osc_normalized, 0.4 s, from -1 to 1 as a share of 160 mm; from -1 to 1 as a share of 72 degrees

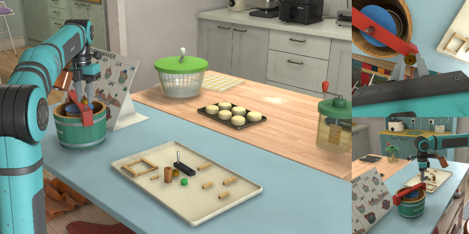R 599 356 201, 0 0 -100, 32 -95 0, 27. Camera -324 -693 691, 75 54 -38, 58 -81 -1

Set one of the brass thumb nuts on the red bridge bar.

[0.000, -0.007, -0.080, 0.000, 0.000, 0.000, 0.98]
